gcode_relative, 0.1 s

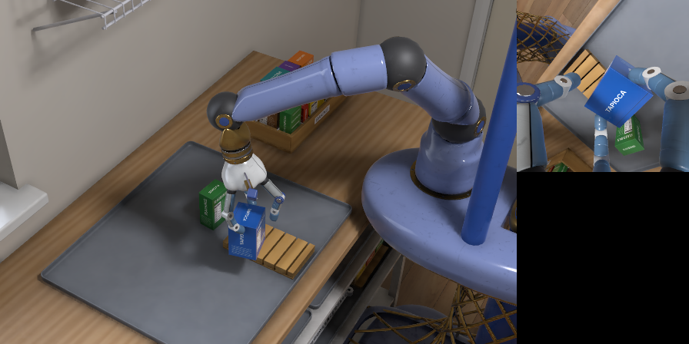R 331 387 177, -24 -4 -97, 94 25 -24, 68, tips 0 -39 145, 40 20 146, -39 19 146. Base. Camera -266 1371 1273, 39 -65 -65, -85 -52 1

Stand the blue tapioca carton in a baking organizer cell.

G91 G1 X6.5 Y-22.6 Z3.1 A-0.3 B0.2 C-0.8 S54.0
